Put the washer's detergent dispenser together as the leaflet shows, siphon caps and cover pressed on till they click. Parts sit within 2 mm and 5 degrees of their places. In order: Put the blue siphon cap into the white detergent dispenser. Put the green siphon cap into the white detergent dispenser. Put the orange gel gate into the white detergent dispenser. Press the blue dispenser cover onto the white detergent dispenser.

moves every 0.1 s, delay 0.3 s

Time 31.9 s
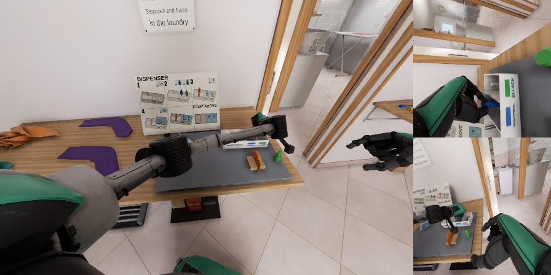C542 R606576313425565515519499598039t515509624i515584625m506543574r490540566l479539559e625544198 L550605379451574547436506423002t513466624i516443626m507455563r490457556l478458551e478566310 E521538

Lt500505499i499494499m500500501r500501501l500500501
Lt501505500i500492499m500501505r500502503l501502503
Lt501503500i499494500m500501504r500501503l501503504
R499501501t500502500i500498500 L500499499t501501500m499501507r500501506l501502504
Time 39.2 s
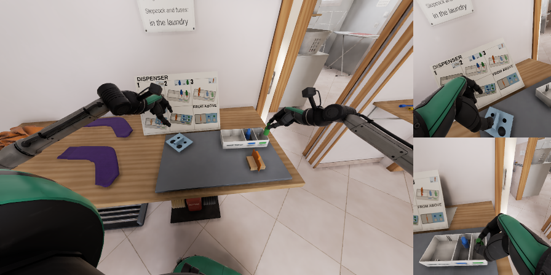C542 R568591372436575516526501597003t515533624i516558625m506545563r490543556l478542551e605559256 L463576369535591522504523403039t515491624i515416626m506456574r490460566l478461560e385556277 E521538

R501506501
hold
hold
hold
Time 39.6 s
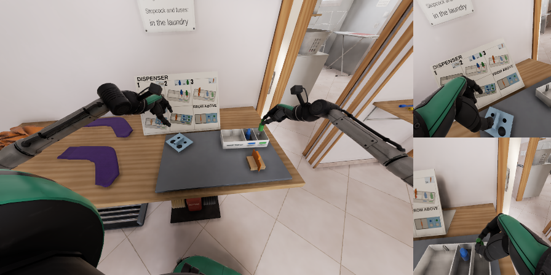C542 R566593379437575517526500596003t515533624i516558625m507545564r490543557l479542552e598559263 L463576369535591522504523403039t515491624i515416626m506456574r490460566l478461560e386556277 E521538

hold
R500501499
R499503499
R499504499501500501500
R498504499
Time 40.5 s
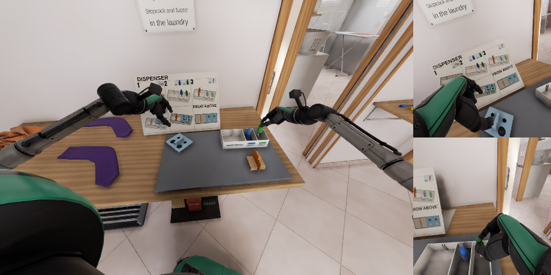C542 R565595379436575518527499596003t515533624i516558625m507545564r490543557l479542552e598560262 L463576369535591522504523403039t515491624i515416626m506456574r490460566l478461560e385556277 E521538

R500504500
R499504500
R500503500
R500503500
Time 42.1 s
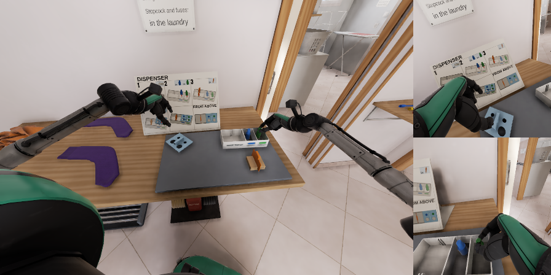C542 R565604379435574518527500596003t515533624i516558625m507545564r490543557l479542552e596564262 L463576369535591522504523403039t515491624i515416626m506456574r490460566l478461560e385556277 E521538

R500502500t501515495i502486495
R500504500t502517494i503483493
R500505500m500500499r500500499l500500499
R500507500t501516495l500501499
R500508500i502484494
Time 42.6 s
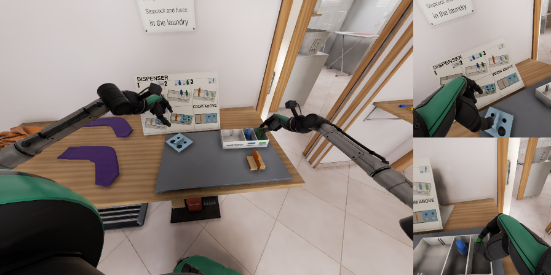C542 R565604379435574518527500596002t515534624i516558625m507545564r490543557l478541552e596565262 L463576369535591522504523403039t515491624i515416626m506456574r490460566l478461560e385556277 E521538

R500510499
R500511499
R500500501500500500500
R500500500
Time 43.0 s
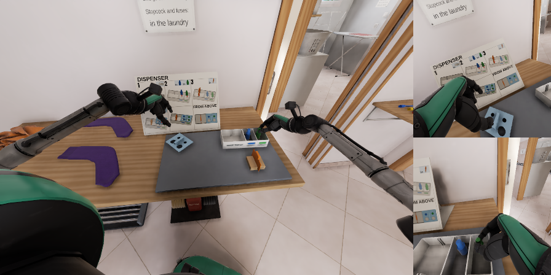C542 R565605379435574519527499596002t516534624i516557625m507545563r490543556l478542551e595565263 L463576369535591523504523403039t515491624i515416626m506456574r490460566l478461560e386556277 E521538

hold
hold
hold
hold
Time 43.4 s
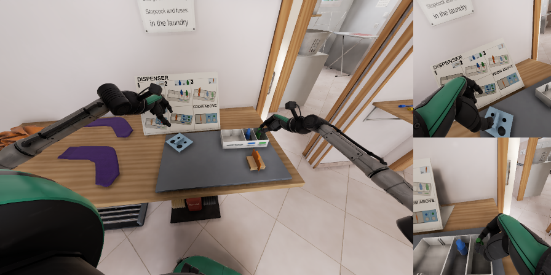C542 R565605379435574519527499596002t516534624i516557625m507545563r490543556l478542551e595565262 L463576369535591522504523403039t515491624i515416626m506456574r490460566l478461560e386556277 E521538

R501501500499500499500t500514495i502487495
R500500500t500505499i501495499
R500499500t500499500i500501500
R500498499t500499500i500501500
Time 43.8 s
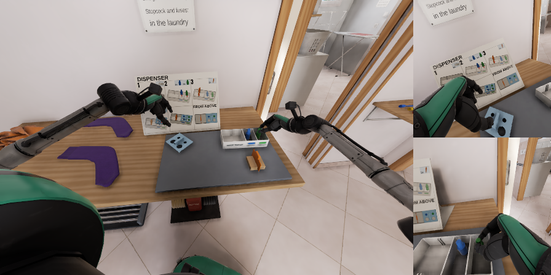C542 R565605379435574519527499596002t516534624i516557625m507545563r490543556l478542551e595565262 L463576369535591522504523403039t515491624i515416626m506456574r490460566l478461560e386556277 E521538

Rt500498500i500501500
R500499500t500498500i499502500
Rt500495500i499506500m500500501r500500501l500500501
R500499500t500497500i499507500m500498504r500499502l501498503
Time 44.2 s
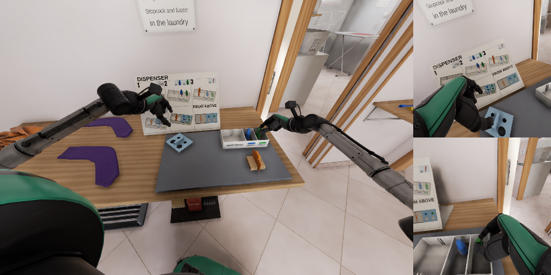C542 R565605379436574518527499596005t516532624i516559626m507545563r490543556l478542551e596565262 L463576369535591522504523403039t515491624i515416626m506456574r490460566l478461560e385556277 E521538

Rt500498500i500505500m500499507r500498506l501497504
Rm500500504r500499504l500499504
R501496500t500496500i500503500m500500502l500499503
R502490499500499500500t500491500i500509500m500500502r500500502
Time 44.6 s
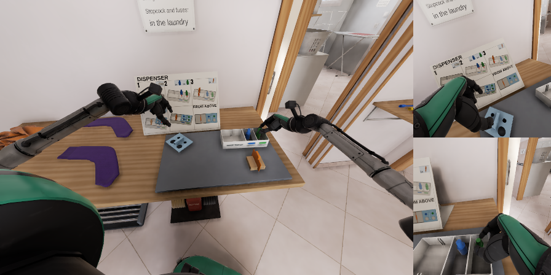C542 R565604379436574518527499596011t515528624i515564626m507544564r490543557l478541552e596565262 L463576369535591522504523403039t515491624i515416626m506456574r490460566l478461560e385556277 E521538

R501484494500497499500t500490500i500510500l501500502
R499482485499495497500m500500502r500500502l501500502
R496484474499493496500m500500504r500500502
R492489463499491495500l500500502
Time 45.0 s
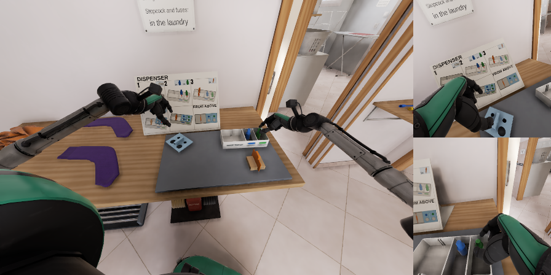C542 R565603379436574518526499596017t515524624i515570626m507543569r490541562l478539556e596564262 L463576369535591522504523403039t515491624i515416626m506456574r490460566l478461560e385556277 E521538

R489495456499489495500r500500502
R488497454499489495500r500499501e524497472
R488498455499489495500r500499501
R487498456498489495500
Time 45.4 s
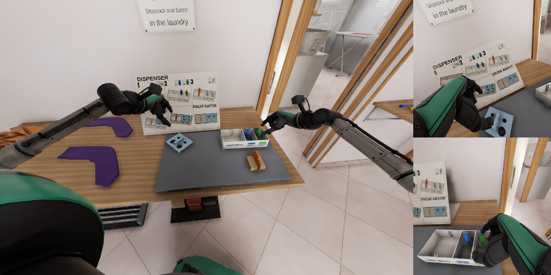C542 R563597369439578512517499598027t515518624i515577626m507543574r490541564l479539559e604563255 L463576369535591522504523403039t515491624i515416626m506456574r490460566l478461560e385556277 E521538

R488499460498490496500
R490499467499492496500
R492500477499494497500
R493502487499496499500
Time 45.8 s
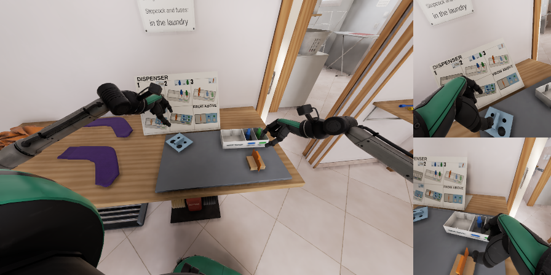C542 R559596350444583502503499600028t515517624i515577626m507543574r490540566l479539560e613562244 L463576369535591522504523403039t515491624i515416626m506456574r490460566l478461560e385556277 E521538

R494502495
R497501499499499500500
R499500500
R500500500
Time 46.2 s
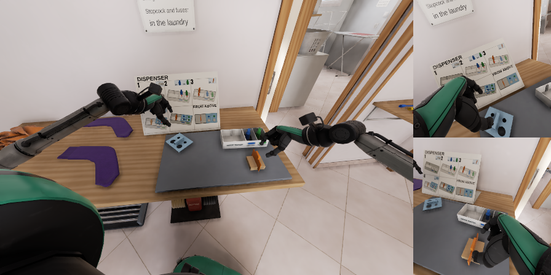C542 R555596340448585497494500600028t515517624i515577626m507543574r490540566l479539560e616561239 L463576369535591522504523403039t515491624i515416626m506456574r490460566l478461560e385556277 E521538

hold
hold
R496503501
R493506503501499500500
R491510504
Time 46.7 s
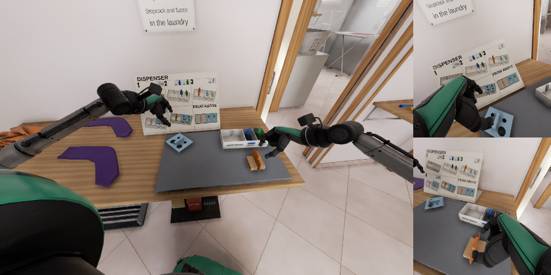C542 R554596339448585496493501600028t515517624i515577626m507543574r490540566l479539560e615561239 L463576369535591522504523403039t515491624i515416626m506456574r490460566l478461560e385556277 E521538

R492512504
R495512502
R498510500
R500507500
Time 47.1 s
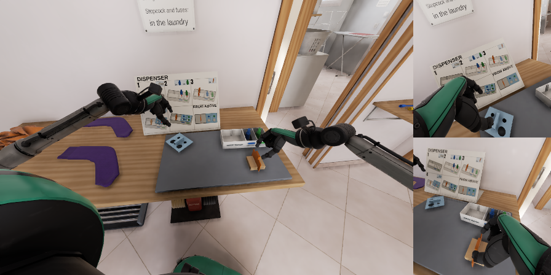C542 R551599340448585496492500600028t515517624i515577626m507543574r490540566l479539560e614562240 L463576369535591522504523403039t515491624i515416626m506456574r490460566l478461560e385556277 E521538

R501504500
hold
R500501500500500499500
R500500500t500503500i500496500
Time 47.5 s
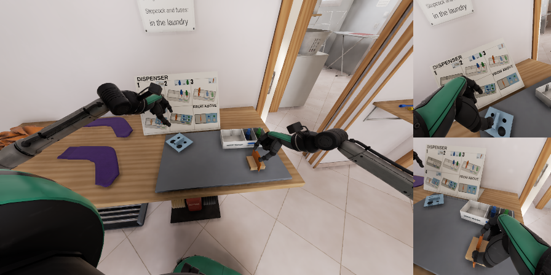C542 R551603341448585496492500600028t515517624i515577626m507543574r490540566l479539560e613564241 L463576369535591522504523403039t515491624i515416626m506456574r490460566l478461560e385556277 E521538

Rt500505500i500494500
Ri500494500
Rt500504500i500494500
Rt500504500i500494500
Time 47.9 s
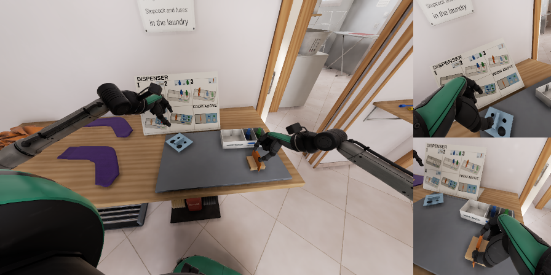C542 R551603341448585496492500600025t515519624i515575626m507543574r490540566l479539560e613564241 L463576369535591522504523403039t515491624i515416626m506456574r490460566l478461560e385556277 E521538

Rt500504500i500494500
Rt499500500i500498499
Rt500506499i501492498m500500499r500500499l500500499
Rt501513497i502486496m500500497r500500497l500500497
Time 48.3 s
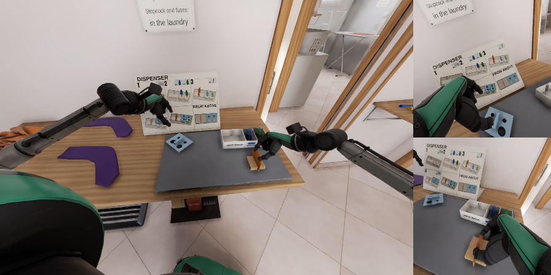C542 R551603341448586496492500600017t515523625i515568626m507543574r490540566l479539560e613564241 L463576369535591522504523403039t515491624i515416626m506456574r490460566l478461560e385556277 E521538

Rt501518495i502483495l501500497
Rm500500497r500500497
Rt501518496i502483495m500500497r500500497l501501498
Rm500500497l501500498
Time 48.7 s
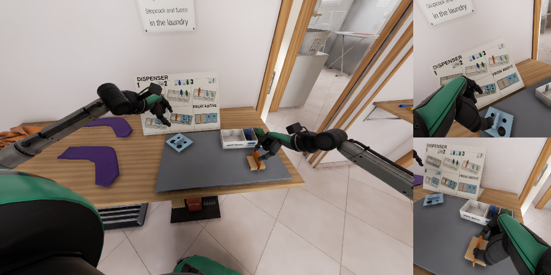C542 R551603341448586496492500600016t515524624i516566625m507544572r490540564l478539558e613564241 L463576369535591522504523403039t515491624i515416626m506456574r490460566l478461560e385556277 E521538

Rm500500497r500500497l500500498
Rm500500497l500500498
R500499500m500500497r500500497l500500498
R500494499
R500486500m500500497r499501498l500501498e503492501
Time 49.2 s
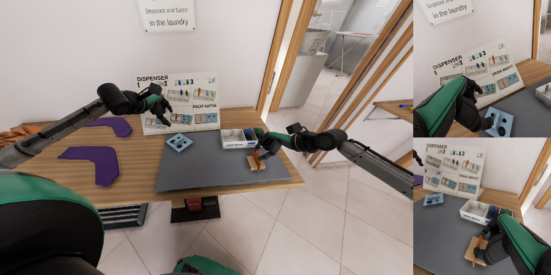C542 R551603341448586496492500600015t515524624i515566625m507544568r491540560l479540554e613564241 L463576369535591522504523403039t515491624i515416626m506456574r490460566l478461560e385556277 E521538

R500477501e503489503
R497471504e501489507
R490474517500501500500m500501499r500502499l500501499e492492519
R483480533e482494532
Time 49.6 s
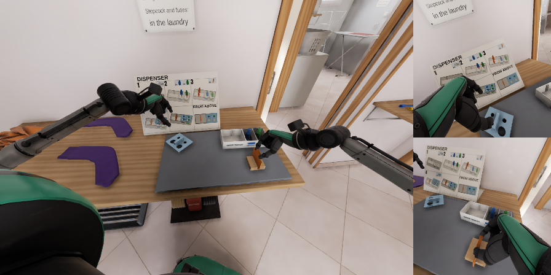C542 R551601341448586496492500600015t515524624i515566625m507544565r490540557l479540552e613563241 L463576369535591522504523403039t515491624i515416626m506456574r490460566l478461560e385556277 E521538

R478490543500501500500e473496539
R476498545500502500500e468497539
R477502544e466497536
R479502541501502500500
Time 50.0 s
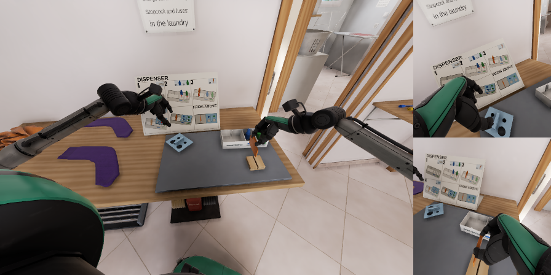C542 R546590351448585496493500600016t515525624i515566625m507545563r490542556l478541551e610560249 L463576369535591523504523403039t515491624i515416626m506456574r490460566l478461560e385556277 E521538

R482503534501502500500
R486502527501502500500
R491503518
R495502511
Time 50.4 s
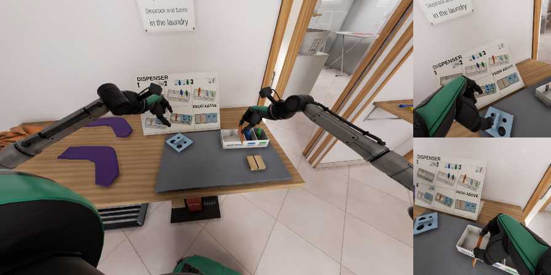C542 R537591368448585497495501600016t515525624i515566625m507545563r490542556l478541551e596558265 L463576369535591522504523403039t515491624i515416626m506456574r490460566l478461560e385556277 E521538

R498501505
hold
hold
hold
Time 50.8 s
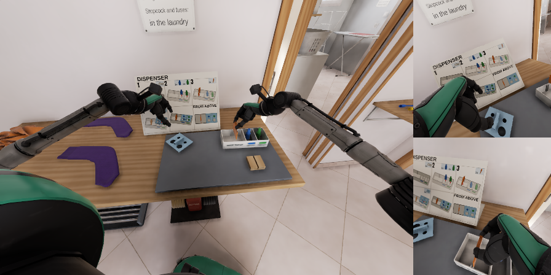C542 R533592375448585498496500600016t515525624i515566625m507545563r490542556l478541551e587557271 L463576369535591522504523403039t515491624i515416626m506456574r490460566l478461560e386556277 E521538

R500501500
hold
hold
hold
R500500499
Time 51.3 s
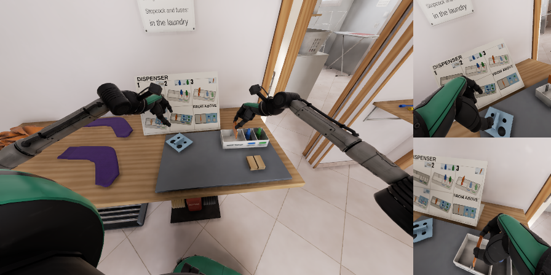C542 R533592375448585498497500600016t515525624i515566625m507545563r490542556l478541551e587557271 L463576369535591522504523403039t515491624i515416626m506456574r490460566l478461560e385556277 E521538

R499501498
R498502498499500500500
R498502498
R498502499
R499503499
R500502500
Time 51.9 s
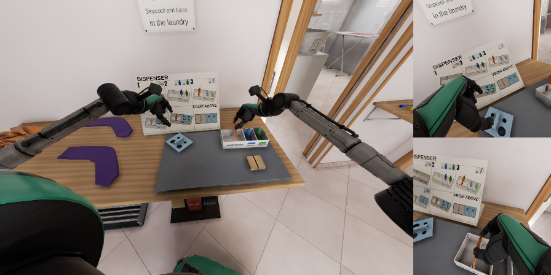C542 R533593375448585498497500600016t515525624i515566625m507545563r490542556l478541551e587557271 L463576369535591522504523403039t515491624i515416626m506456574r490460566l478461560e385556277 E521538

R501502500
R500502500
R500502499
R500502499
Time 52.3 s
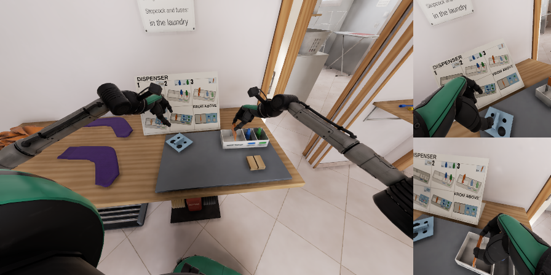C542 R532594374448585497497501600016t515525624i515566625m507545563r490542556l478541551e587558271 L463576369535591522504523403039t515491624i515416626m506456574r490460566l478461560e385556277 E521538

R500502500
R500502500
R500503500
R500504500
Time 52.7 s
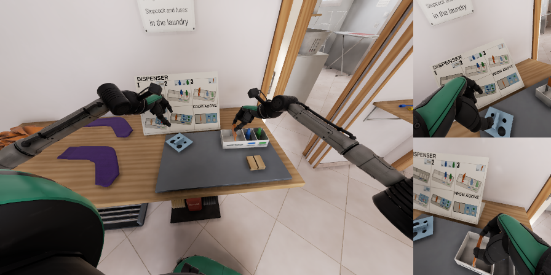C542 R533595374448585498497501600016t515525624i515566625m507545563r490542556l478541551e587558271 L463576369535591522504523403039t515491624i515416626m506456574r490460566l478461560e385556277 E521538

R500505500
R500505500
R500505500
R500504500
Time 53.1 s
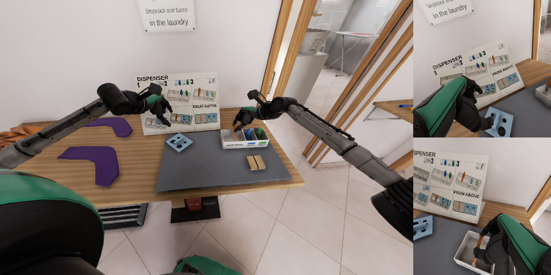C542 R532596374448585497497501600016t515525624i515566625m507545563r490542556l478541551e586559271 L463576369535591522504523403039t515491624i515416626m506456574r490460566l478461560e385556277 E521538

R500505500
R500505499
R500505499
R501505500
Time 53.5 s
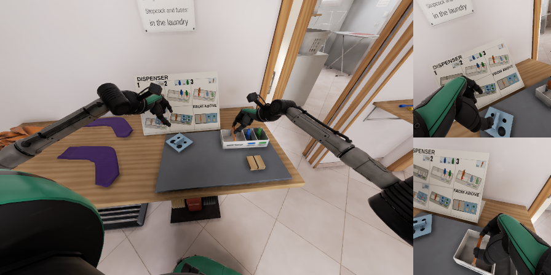C542 R532598374448585497497501600016t515525624i515566625m507545563r490542556l478541551e586560271 L463576369535591522504523403039t515491624i515416626m506456574r490460566l478461560e385556277 E521538

R500506500
R500505500
R500505500
R500505500
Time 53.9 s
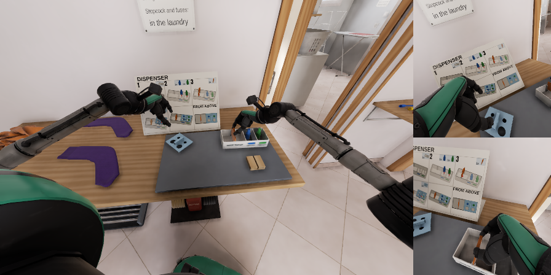C542 R532601374448585497497501600016t515525624i515566625m507545563r490542556l478541551e585561270 L463576369535591522504523403039t515491624i515416626m506456574r490460566l478461560e385556277 E521538

R500505500
R500504500
hold
hold
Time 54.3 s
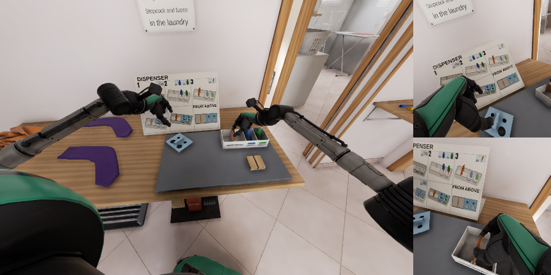C542 R532603374448585497497501600016t515525624i515566625m507545563r490542556l478541551e585562270 L463576369535591522504523403039t515491624i515416626m506456574r490460566l478461560e385556277 E521538

Rt500514497i502487497
Rt500505499i501496499
Rt500499500i500501500
Rt500499500i500501500
Rt500498500i500501500
Rt500498500i500502500
Rt500495500i500506500m500500502r500499501l500499501
Rt500494500i500508500m500499506r500497503l501497503
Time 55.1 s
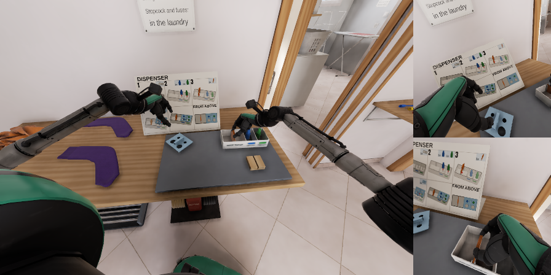C542 R532604374448585497497501600019t515522625i515568626m507545563r490542556l478541551e585562270 L463576369535591522504523403039t515491624i515416626m506456574r490460566l478461560e385556277 E521538

Rt500496500r500498506l501498505
Rm499500506
Rm499500506r500500503
Rr500500502l500500502
Rm500500503r500500502
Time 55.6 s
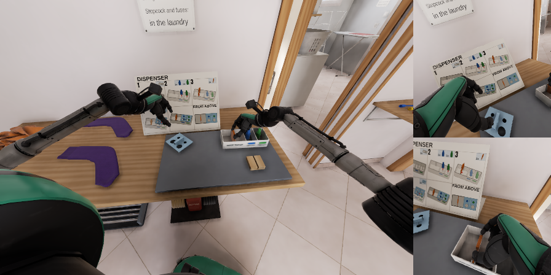C542 R532604374448585497497501600028t515517625i515576626m507544568r490540559l479539554e585562270 L463576369535591522504523403039t515491624i515416626m506456574r490460566l478461560e385556277 E521538

Rr500500502l500500502
Rr500500502l500500502
Rr500500502
hold
R500498499t500498500i500502500 L500500500t500503500i500497500
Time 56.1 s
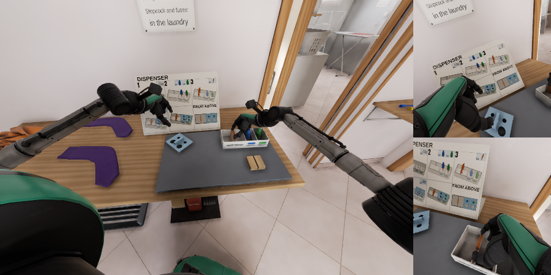C542 R532604374448585497497501600029t515516625i515577626m506544574r490540565l478539558e585562270 L463576369535591522504523403039t515491624i515416626m506456574r490460566l478461560e385556277 E521538

R502492499t500493500i500507500 L499504502498504499500t500504500i500495500
R505485499i500507500 L498507505497508498500t500504500i500496500
R512478498500501501500e512491497 L497511508496511497500
R522477495500503503500e520492492 L496514510495513497500
R535479490500504506500e528497483 L496515511494515496500
R546482487501505508500 L497515511494516496500
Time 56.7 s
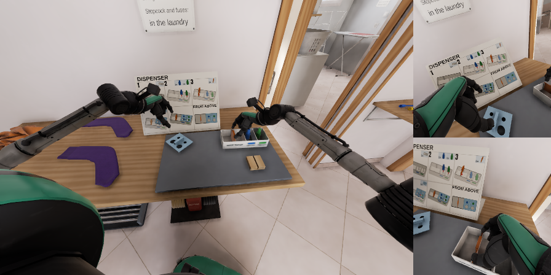C542 R533601374448585498497501600037t515511625i515583626m506544574r490540566l478539559e586561270 L463578370537591518499520402045t515494624i515412626m506456574r490460566l478461560e385556277 E521538

R553484485501506510500 L497515512494516496500
R554485484500507510500 L495515513495516496500
R554486484500507510500 L495515513495516495500
R552486484501506510500 L497516512494516495500
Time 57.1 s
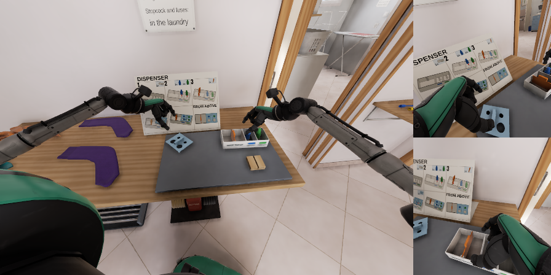C542 R546592371442581502503500600039t515510625i515584626m506544574r490540566l478539559e597560264 L461584374544590502479513403046t515495624i515411626m506456574r490460566l478461560e385551280 E521538

R547488486501506509500e518500477 L497516512494516496500
R540490488500505507500e514497482 L498516512494517496500
R531492491500503506500 L498517510495516496500
R522495493500502504500 L500519508495515497500
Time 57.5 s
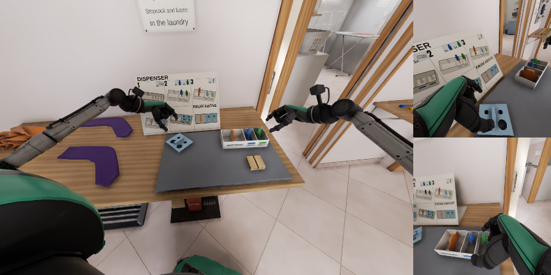C542 R569586364431572509513500599039t515510625i515584626m506544574r490540566l478539559e607562252 L459590379548586485459507409046t515495624i515411626m506456574r490460566l478461560e392560287 E521538

R511496496500501502500 L502521503496512498500
L505521498497509498500
R500499500 L505518496498505499500
L503511497499503500500
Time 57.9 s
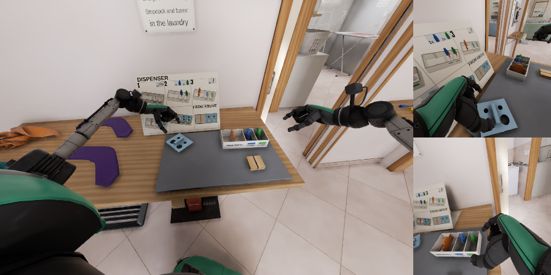C542 R582582360426566514518500598039t515510625i515584626m506544574r490540566l478539559e611562246 L458598382547582466439502421046t515495624i515411626m506456574r490460566l478461560e406567298 E521538

L501505498
L501502499500500500500
hold
L500500500
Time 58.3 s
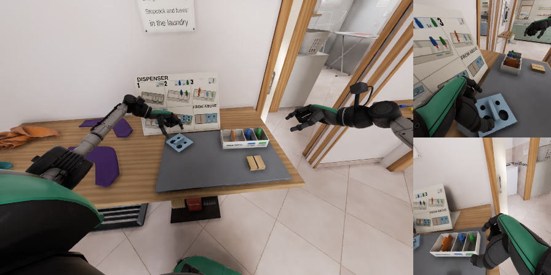C542 R583582360426565514519501598039t515510625i515584626m506544574r490540566l478539559e612561245 L460605381545579459432501427046t515495624i515411626m506456574r490460566l478461560e411569302 E521538

hold
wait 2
L503502496
L506504492499499500500
L508507489499498500500
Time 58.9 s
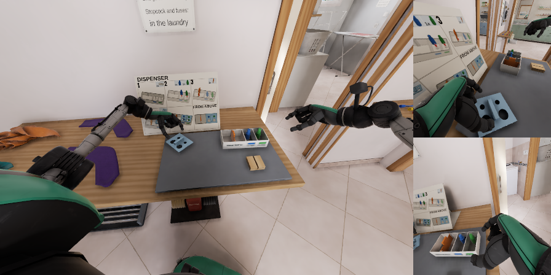C542 R583582360426565514519501598039t515510625i515584626m506544574r490540566l478539559e612561245 L460606381545579459432501427046t515495624i515411626m506456574r490460566l478461560e412570302 E521538

L508509489
L505511492
L502511497
L501509500
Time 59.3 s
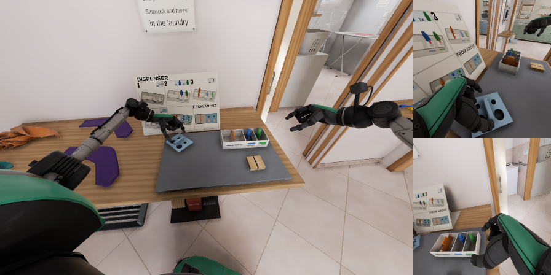C542 R583582360426565514519501598039t515510625i515584626m506544574r490540566l478539559e612561245 L462608378545579459433500426046t515495624i515411626m506456574r490460566l478461560e410571299 E521538

L500506500
hold
hold
Lt500497500i500502500
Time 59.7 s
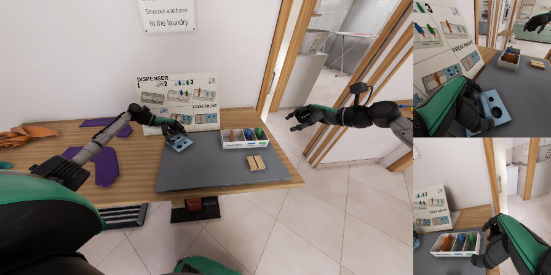C542 R583582360426565514519501598039t515510625i515584626m506544574r490540566l478539559e612561245 L464612376546579459433500426046t515495624i515411626m506456574r490460566l478461560e409573297 E521538

Lt500495500i500504500
hold
Lt500496500i500504500
Lt500496500i500504500
Li500504500
